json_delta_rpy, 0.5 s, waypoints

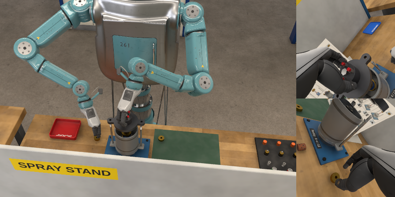R 386 -148 57, 0 0 -100, 86 51 0, 21, tips 15 22 124, 15 72 125, 6 44 74. L 435 8 234, 0 0 -100, -97 24 0, 43, tips 15 -18 125, 23 -76 126, 5 -75 125. Base. Camera 1252 190 1190, -70 -8 -71, -12 99 1

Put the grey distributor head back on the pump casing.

{"right": {"position": {"x": -0.7, "y": 0.0, "z": 0.1}, "rotation": {"roll": 0.1, "pitch": 0.0, "yaw": 0.0}, "thumb": {"thumb_x": -0.5, "thumb_y": -0.3, "thumb_z": 0.5}, "index": {"index_x": -0.1, "index_y": 0.2, "index_z": 0.2}, "middle": {"middle_x": 0.0, "middle_y": -0.1, "middle_z": 1.0}}, "left": {"position": {"x": -4.6, "y": -4.1, "z": -10.7}, "rotation": {"roll": -0.1, "pitch": 0.1, "yaw": 0.0}, "grip": 0.29, "thumb": {"thumb_x": 4.6, "thumb_y": -45.1, "thumb_z": -17.4}, "index": {"index_x": -2.4, "index_y": 25.7, "index_z": -7.0}, "middle": {"middle_x": -0.1, "middle_y": 23.2, "middle_z": -8.6}}, "base": {"forward": 0.1, "left": 0.0, "turn_left": 0.0}}
